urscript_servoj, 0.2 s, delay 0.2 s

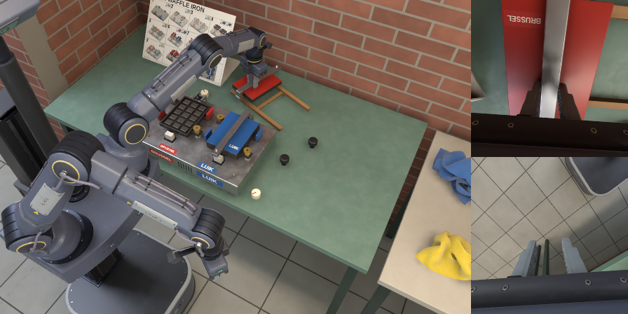R joints -49 51 -42 80 14 65 135, 513 -34 1041, 0 0 -100, -82 57 0, 36. L joints 67 53 -27 43 19 68 -13, 193 793 892, -1 -1 -100, 95 -32 -1, 24. Torso joints 580. Base. Camera 801 -389 2096, -31 53 -79, 87 49 -1
servoj([-0.8503, 0.8917, -0.7415, 1.3979, 0.2473, 1.1290, 2.3519]) # right
rq_move(171) # right
servoj([1.1664, 0.9212, -0.4696, 0.7549, 0.3257, 1.1812, -0.2300]) # left
rq_move(200) # left
set_torso([0.580])
set_base([0.000, 0.000, 0.0000])

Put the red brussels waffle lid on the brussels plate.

servoj([-0.8487, 0.8916, -0.7412, 1.4000, 0.2477, 1.1264, 2.3501]) # right
servoj([1.0728, 0.7071, -0.4913, 0.8884, 0.2686, 1.2501, -0.2423]) # left
rq_move(254) # left
